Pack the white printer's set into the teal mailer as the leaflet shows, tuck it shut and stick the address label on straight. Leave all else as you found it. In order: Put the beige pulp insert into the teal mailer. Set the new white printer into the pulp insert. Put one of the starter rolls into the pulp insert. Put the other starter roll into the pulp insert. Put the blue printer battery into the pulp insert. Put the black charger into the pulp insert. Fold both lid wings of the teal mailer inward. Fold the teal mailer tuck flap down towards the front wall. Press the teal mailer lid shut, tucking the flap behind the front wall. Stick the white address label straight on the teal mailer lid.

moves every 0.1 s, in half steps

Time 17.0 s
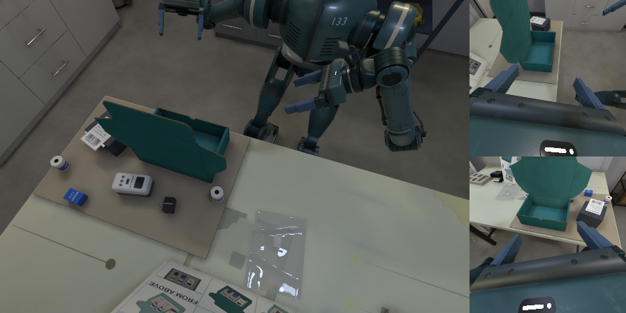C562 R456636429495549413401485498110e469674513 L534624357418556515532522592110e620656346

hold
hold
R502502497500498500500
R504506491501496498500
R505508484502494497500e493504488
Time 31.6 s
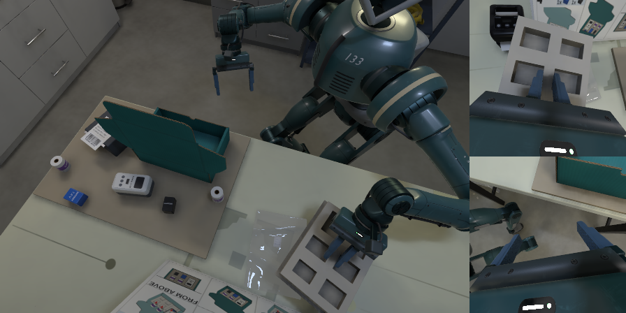C562 R500676406509587451402500483110e507664498 L555668265459579454426500567020e649648287

L419532545502554501500
L421532545502554501500
L424532544500554500500
L436526537500546500500
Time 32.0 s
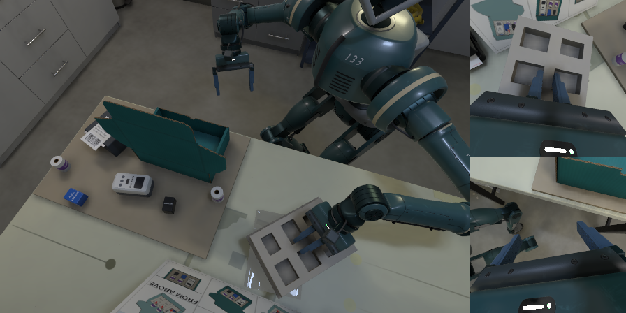C562 R500676406509587451402500483110e507664498 L540674273446579471454500589020e643636282

L450520530502534501500
L472512518502520501500
L491506506
hold
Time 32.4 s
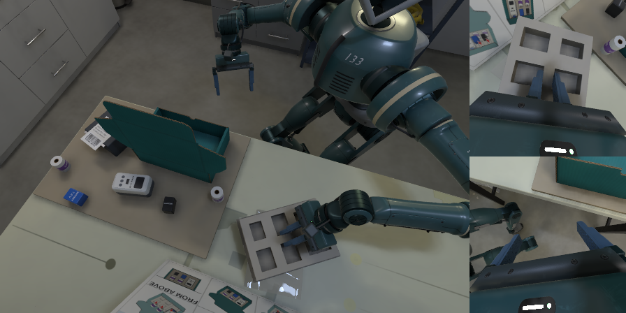C562 R500676406509587451402500483110e507664498 L531677278441579484474501597020e638627280

hold
hold
R500492500e500492500 L500492500e500496500
R500476500e500478500 L500478500e500480500
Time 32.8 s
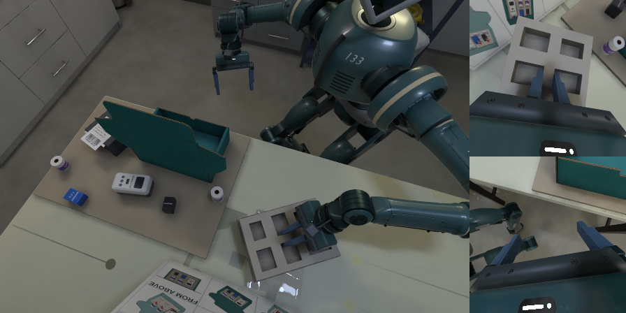C562 R500674406509587451402500483110e507664498 L531676278441579484474500597020e638627280

R500462500e500462500 L500462500e500464500
R500452500e498454499 L500450500e502456501
R500446500e497452498 L500446500e502456501
R500448500e497454498 L500446500e502456501
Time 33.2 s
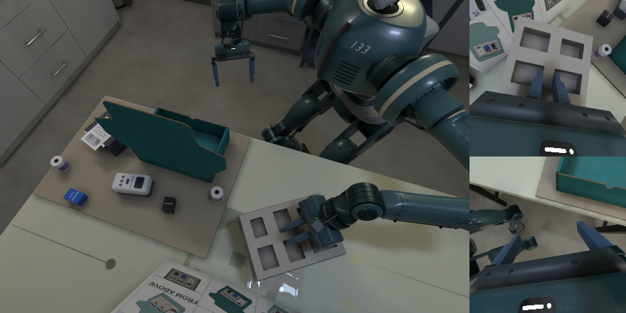C562 R500665406509587451402500483110e506655497 L531666278440579484474500597020e639618280

R500456500e500458500 L500458500e500456500
R500460500e502458501 L500458500e500456500
R500456500e500456500 L500456500e500456500
R500460500e501458503 L500458500e500456500
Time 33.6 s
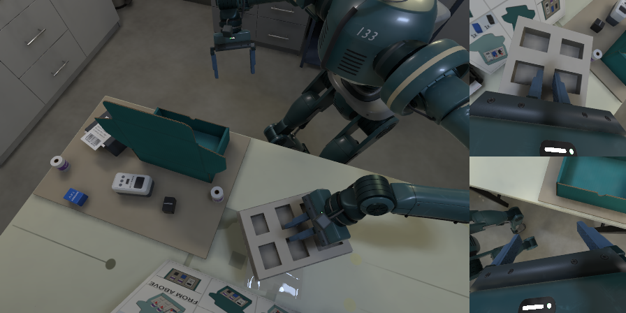C562 R500654406509587451402500483110e506645497 L531655278441579484474500597020e639608280

R500472500e504462505 L500472500e500458500
R500488500e505478503 L500486500e500476500
Le500494500
hold
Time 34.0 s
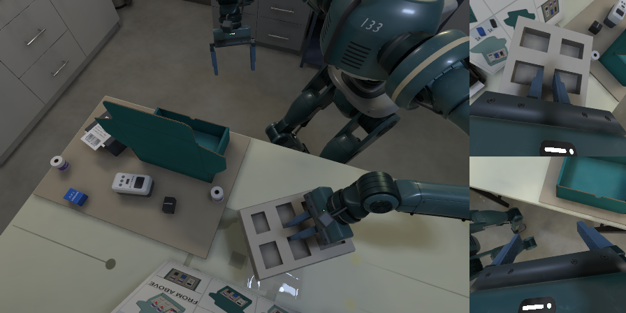C562 R500651406509587451402500483110e507640498 L531653278441579484474500597020e638603280

R500498500
hold
hold
B500498501
B502496504
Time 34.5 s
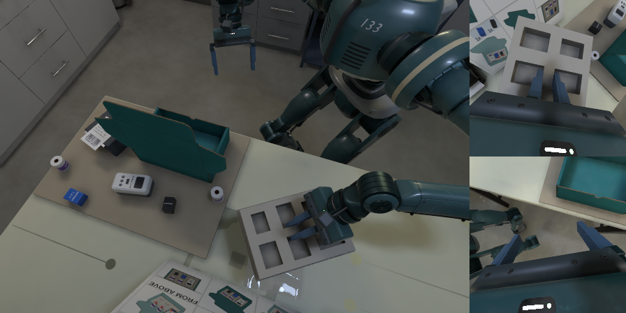C562 R500651406509587451402500483110e507640498 L531653278441579484474500597020e638603281

B503493507
B504490509
B505487511
B507485514
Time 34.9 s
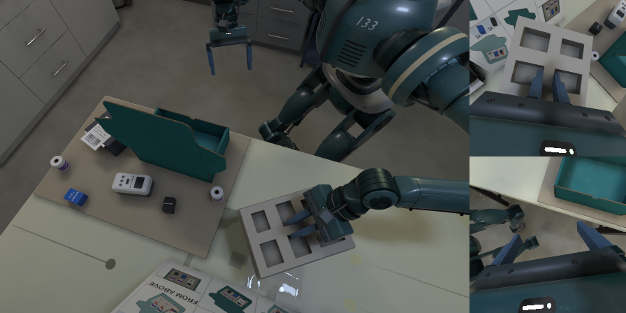C562 R498651406510587451402500480110e501640499 L531653279441579482472500596020e639603285

B508482517
B509480520
B510477522
B512475524
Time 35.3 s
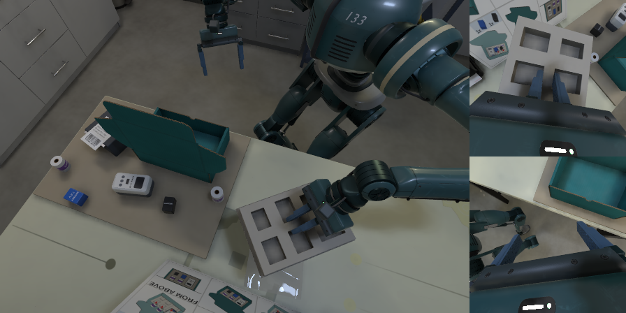C562 R490651406513587452403500474110e489640499 L532653282442579479466500594020e639603293

B513473526
B513471528
B514469529
B515467531
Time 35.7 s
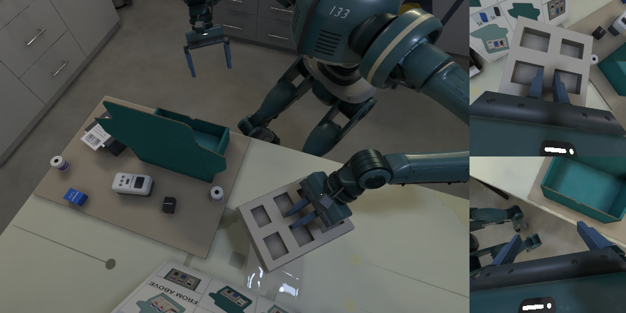C562 R482651406516587453405500467110e471640498 L532653285444579475459500591020e638603306

B516465533
B516464534
B517463535
B518463536
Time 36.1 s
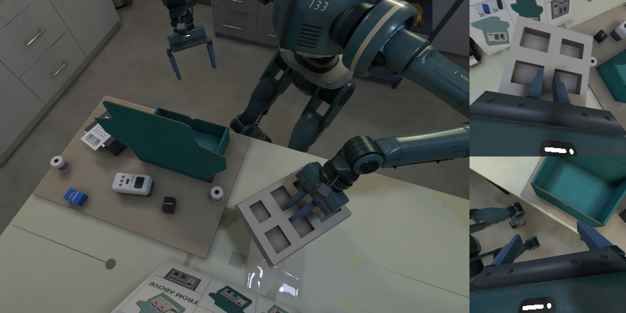C562 R468651404522587455410500457110e450640495 L532653290447579468449500586020e635603321

B518462536
B518461537
B518461537
B518461537
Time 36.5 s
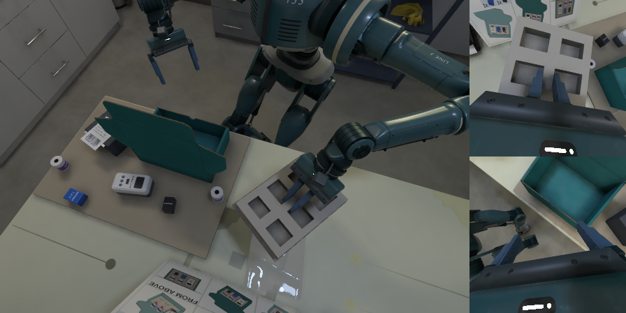C562 R455651401527587458415500447110e427640489 L531653295451579463440500580020e630603337

B518461537
B518462537
B518462536
B517463535
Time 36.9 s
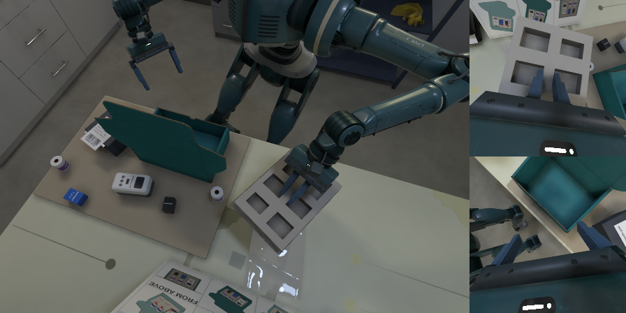C562 R442651397531587461422500438110e404640481 L530653299455579457431500572020e624603352

B517464535
B516465534
B515466532
B514468530
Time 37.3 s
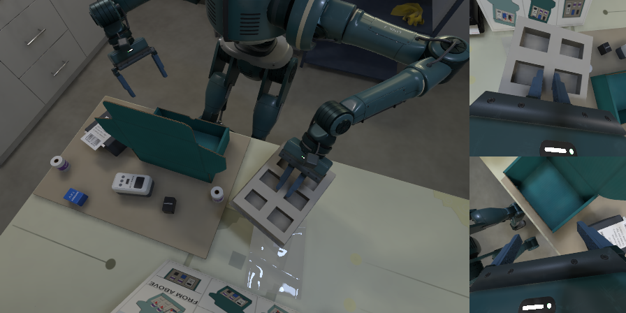C562 R433651392535587464428500431110e385640471 L529653303460579454425500566020e616603366

B514470528
B513472527
B512474525
B511476523
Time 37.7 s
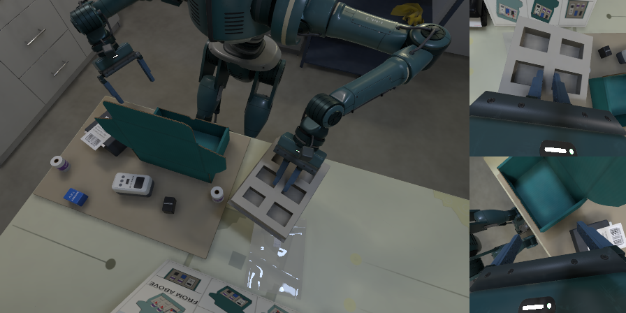C562 R424651387538587467434500425110e370640462 L528653306464579450419500559020e609603376

B510479520
B508481518
B507484515
B506486513
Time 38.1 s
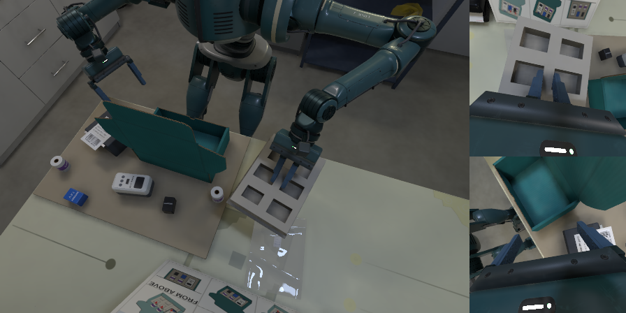C562 R418651382540587470439500421110e361640455 L526653309467579448416500554020e604603383

B505489510
B503492507
B502495505
hold
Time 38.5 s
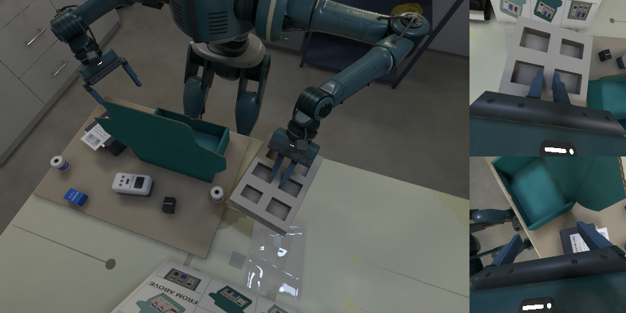C562 R415651381540587470441500420110e357640452 L526653310468579447415500552020e602603385

hold
hold
hold
L500496500
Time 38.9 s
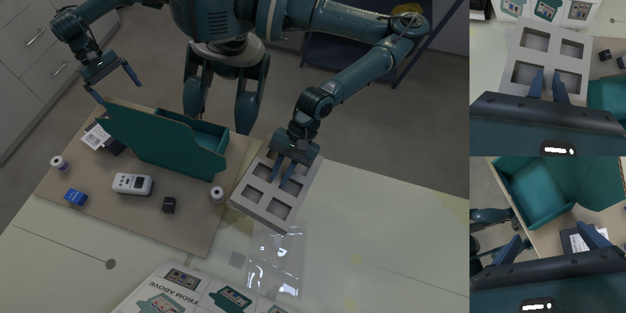C562 R415651381540587470441500419110e357640452 L526653310468579447414500552020e602603386

L500488500500502500500
L497476501501506498500
L496462502501510498500
L495450504501512498500e499486502
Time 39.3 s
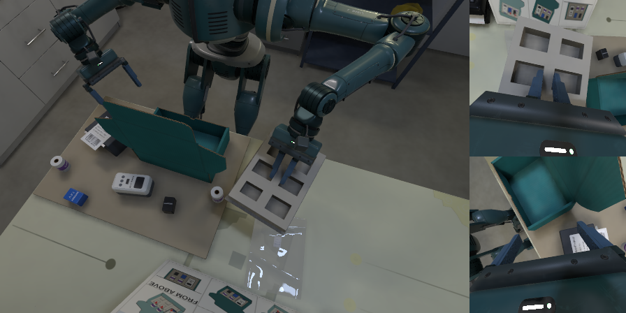C562 R415651381540587471441500419110e356640452 L525649310467579449416501554020e602602386

L495442508501514498500e500478504
L493434515501518498500
L491428521503522499500
L492428523502524501500e502480508
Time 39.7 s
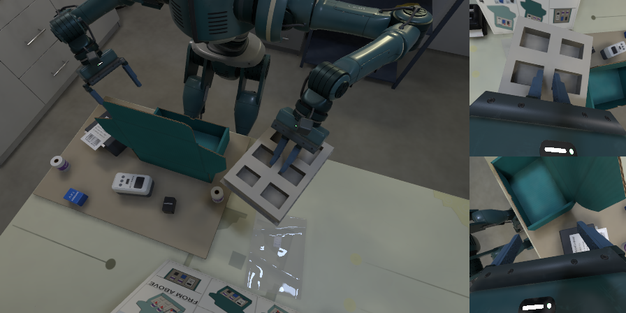C562 R415651381540587471441500419110e356640452 L524636312462580454423501564020e602599387

L493430526499522502500e502480511
L493434529499522502500e502488508
L494446527499520502500e502488508
L496458521499516502500e503488509
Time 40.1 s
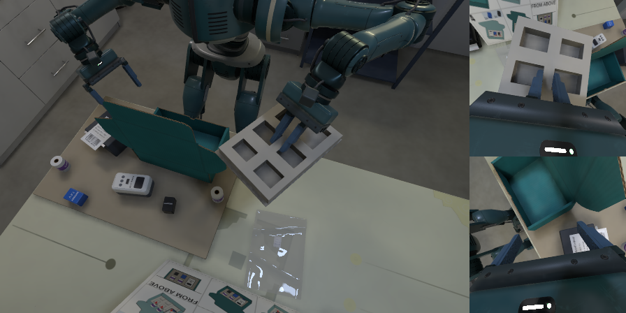C562 R415651381540587471441500419110e356640452 L522620319453579461436500577020e603596389

L497472515499510502500e501492506
L497488508
L499496502500502500500
hold
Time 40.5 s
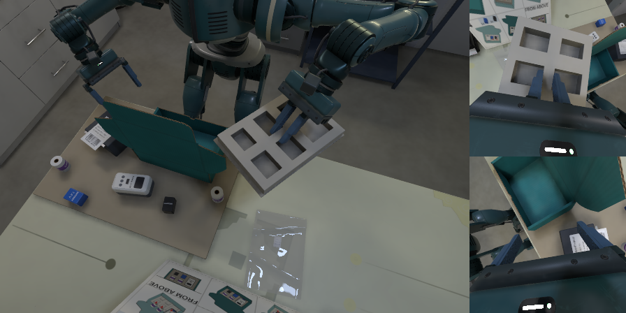C562 R415651381540587471441500419110e356640452 L522616321451579463440500580020e603594389

L500500500
hold
L505506510500504500500
L512514526500514500500
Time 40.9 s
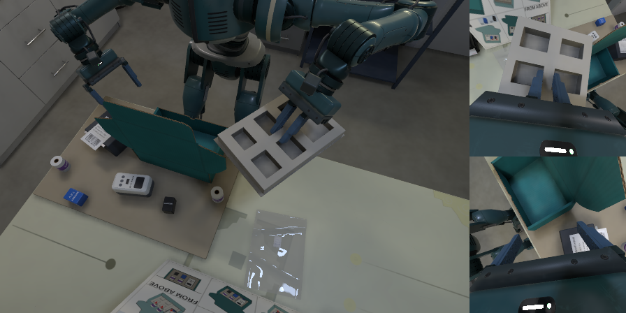C562 R415651381540587470441500419110e356640452 L522617322451579464441500581020e603597389

L515524543499526502500e494644484
L523532557500534500500
L530538567501538498500
L532538573501538498500
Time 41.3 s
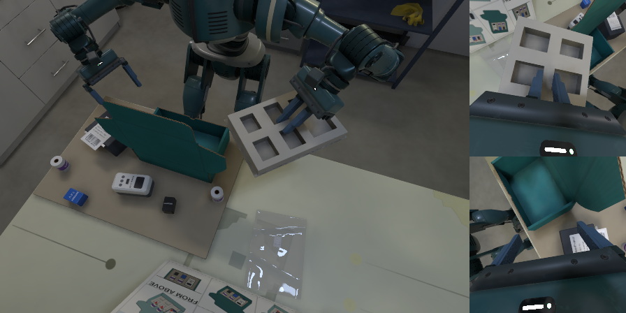C562 R415651381540587471441500419110e356640452 L527623333443578476461500592020e599628387

L532540573501538498500e484578532
L531540570501540498500e498548544
L530536564503536499500e505530548
L525530554503530499500e507518545
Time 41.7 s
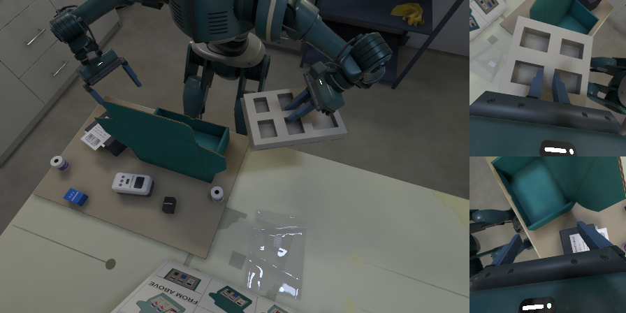C562 R415651381540587471441500419110e356640452 L534631348439579492488500599020e598641396

L517520537500520500500e505508532
L508508517500510500500
hold
hold
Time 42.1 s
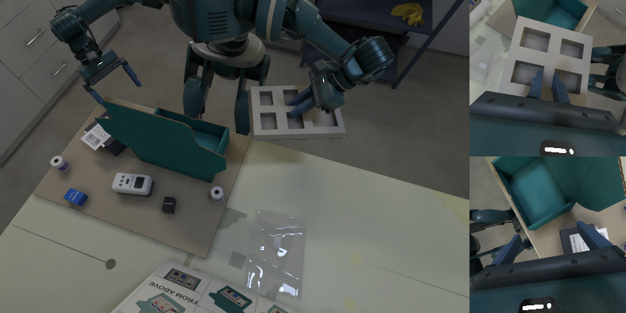C562 R415651381540587471441500419110e356640452 L536634353438579498497500600020e598643400

L497522498500504500500e504498512
L493548496500510500500e510496525
L491570492500514500500e514490533
L489584491500514500500e508498529
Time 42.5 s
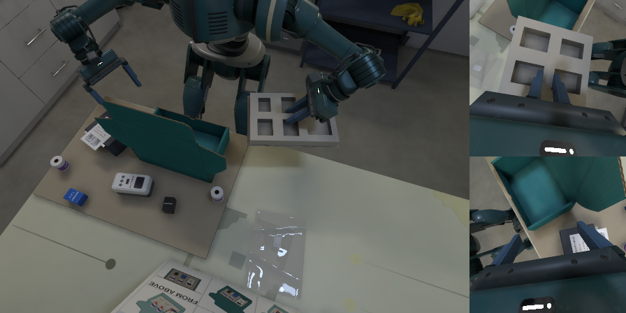C562 R415651381540587471441500419110e356640452 L535643352438579503504500600020e600642405

L489590491500516500500e500506519
L489588491500516500500
L491574492500514500500
L493556493498510499500
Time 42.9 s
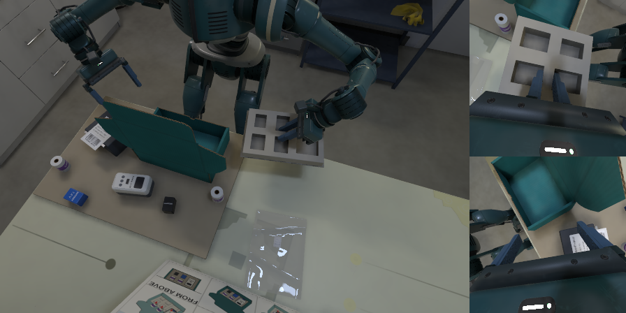C562 R415651381540587470441500419110e356640452 L533660350439579510515499599020e600643407

L496530495498506499500
L498510499
hold
hold
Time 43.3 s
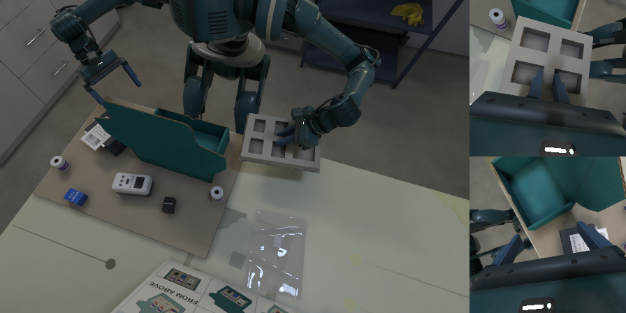C562 R415651381540587471441500419110e357640452 L532666350440579511518500598020e600643407

hold
L500498500e488522500
Le473546497
Le463554495
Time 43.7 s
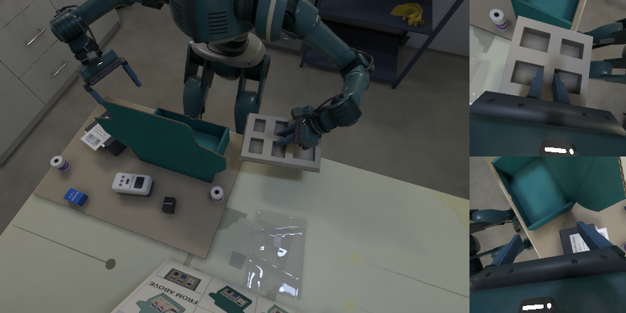C562 R415651381540587471441500419110e356640452 L532666350440579511518500598020e597648407

Le459552493
Le468538494
hold
hold
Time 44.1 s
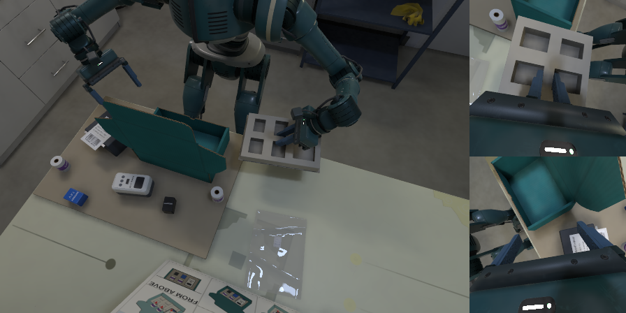C562 R415651381540587471441500419110e356640452 L532666350440579511518500598020e591656406

L476500504500504500500e514480493
L448500507500506500500e517474480
L424500511500508500500
L410500514499510502500
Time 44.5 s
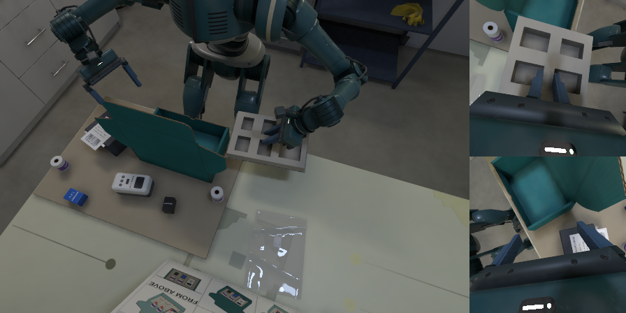C562 R415651381540587471441500419110e356640452 L520666351441579515523499597020e592652401

L403500514499512502500
L403500514499510502500
L402500515499508502500e450522444
L403500518499506502500e436532447
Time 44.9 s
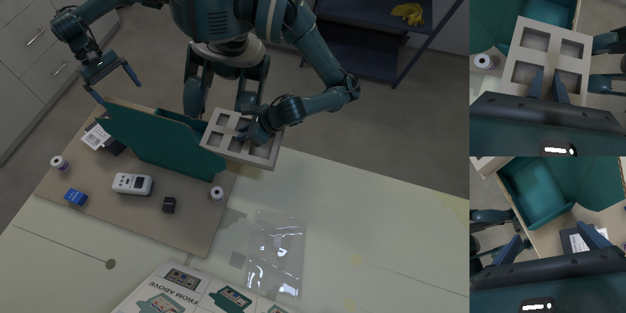C562 R415651381540587470441500419110e356640452 L499667355442579519530500595020e585654389

L403498518e432532451
L402498520499502502500e427530455
L402500520e422528459
L403500521e418526464
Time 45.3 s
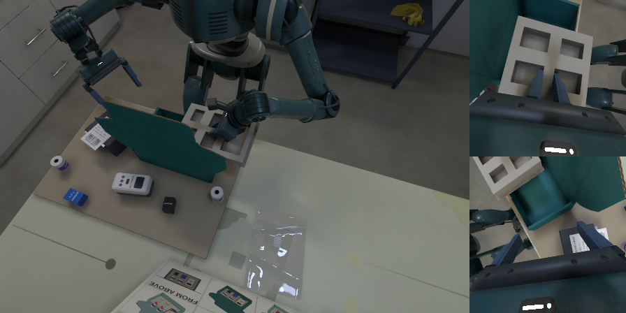C562 R415651381540587471441500419110e356640452 L478667359442579519532500595020e569661379

L408500517e418522469
L415500514e423518476
L425502509
L435504505
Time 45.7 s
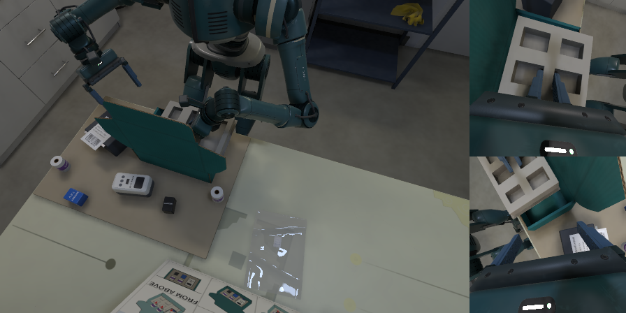C562 R415651381540587470441500419110e356640452 L461668362442579519532500595020e553665373

L447504504
L460504503
L478502500
hold
